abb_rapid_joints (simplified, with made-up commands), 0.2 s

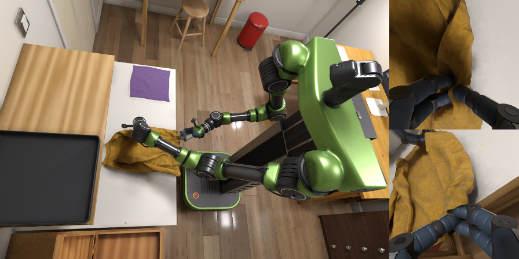R joints -4 -39 113 106 -37 28, 388 -122 825, 82 15 -55, -21 -81 -55, 0, tips 0 -3 141, 12 4 144, -12 5 144. L joints -26 35 59 39 -71 110, 633 -126 841, 9 -8 -99, 1 -100 8, 0, tips 0 6 141, 12 -8 144, -12 -7 144. Torso joints 616. Base. Camera 629 365 2041, -24 -40 -89, -97 3 25
T_ROB_R: MoveAbsJ [-3.9,-39.4,112.7,105.8,-37.5,28.1], v10, fine, tool0;
T_ROB_R: g_MoveTo 0.0;
T_ROB_R: Set_thumb [0.0,-3.1,140.8];
T_ROB_R: Set_index [11.5,3.8,143.6];
T_ROB_R: Set_middle [-11.5,5.2,143.7];
T_ROB_L: MoveAbsJ [-25.9,35.0,58.9,39.2,-71.0,109.6], v10, fine, tool0;
T_ROB_L: g_MoveTo 0.0;
T_ROB_L: Set_thumb [0.0,5.9,141.4];
T_ROB_L: Set_index [11.5,-8.0,144.4];
T_ROB_L: Set_middle [-11.5,-7.0,143.9];
Set_torso [615.8];
Set_base [0.0,0.0,0.0];

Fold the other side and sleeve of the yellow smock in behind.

T_ROB_R: MoveAbsJ [-1.5,-39.4,115.0,92.8,-43.0,30.8], v300, fine, tool0;
T_ROB_R: Set_thumb [0.0,14.7,130.0];
T_ROB_R: Set_index [11.5,-11.4,135.7];
T_ROB_R: Set_middle [-11.5,-10.7,135.5];
T_ROB_L: MoveAbsJ [-24.4,33.1,62.1,42.5,-71.4,108.2], v80, fine, tool0;
T_ROB_L: g_MoveTo 0.5;
T_ROB_L: Set_thumb [0.0,-13.5,129.7];
T_ROB_L: Set_index [11.5,9.4,135.5];
T_ROB_L: Set_middle [-11.5,9.3,135.9];
Set_base [0.1,0.0,0.0];
